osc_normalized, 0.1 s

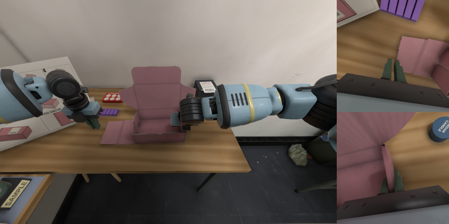R 554 -69 28, 47 2 -88, 4 -100 0, 8. L 521 314 60, 0 0 -100, 0 -100 0, 8. Base. Head -1 46. Camera 218 -1 455, 70 -1 -72, -1 -100 0

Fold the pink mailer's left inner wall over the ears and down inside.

[0.000, 0.000, -0.019, 0.000, 0.000, 0.000, 0.89, 0.009, 0.009, -0.087, -0.001, -0.006, 0.011, 0.90, 0.000, 0.000, 0.000, 0.000, 0.000]
